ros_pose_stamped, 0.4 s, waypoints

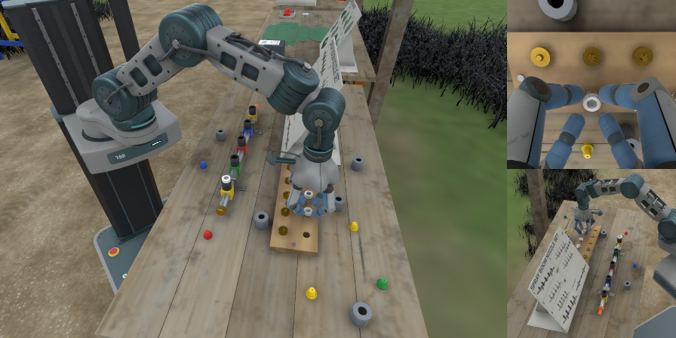R 640 287 57, 0 0 -100, 5 100 0, 31, tips 0 -25 157, 25 0 157, 0 25 157, -25 0 157. Base. Camera 943 -108 588, -61 46 -65, 61 79 -2
pose: {position: {x: 0.6404, y: 0.2869, z: 0.0566}, orientation: {x: -0.023, y: -1.000, z: 0.001, w: 0.002}}
gripper: {position: 0.0311}
thumb: {thumb_x: 0.0000, thumb_y: -0.0249, thumb_z: 0.1570}
index: {index_x: 0.0252, index_y: 0.0000, index_z: 0.1572}
middle: {middle_x: 0.0000, middle_y: 0.0251, middle_z: 0.1572}
ring: {ring_x: -0.0249, ring_y: 0.0000, ring_z: 0.1571}
base: {forward: 0.0000, left: 0.0000, turn_left: 0.000}

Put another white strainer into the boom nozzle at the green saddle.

pose: {position: {x: 0.6408, y: 0.2869, z: 0.0442}, orientation: {x: -0.023, y: -1.000, z: 0.000, w: 0.000}}
gripper: {position: 0.0308}
thumb: {thumb_x: 0.0000, thumb_y: -0.0245, thumb_z: 0.1570}
index: {index_x: 0.0251, index_y: 0.0000, index_z: 0.1572}
middle: {middle_x: 0.0000, middle_y: 0.0249, middle_z: 0.1572}
ring: {ring_x: -0.0235, ring_y: 0.0000, ring_z: 0.1570}
base: {forward: 0.0002, left: 0.0000, turn_left: 0.000}
